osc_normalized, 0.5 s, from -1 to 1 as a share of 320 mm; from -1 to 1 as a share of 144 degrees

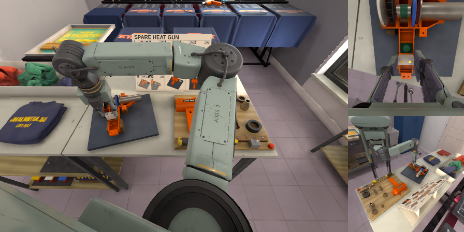R 484 401 126, 16 13 -98, 58 -82 -2, 36. Base. Head 20 50. Camera 228 26 535, 60 22 -77, 34 -94 0

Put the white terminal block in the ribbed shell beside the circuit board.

[0.001, 0.000, -0.021, -0.018, 0.023, 0.000, 0.46, 0.000, 0.000, 0.000, 0.000, 0.000]
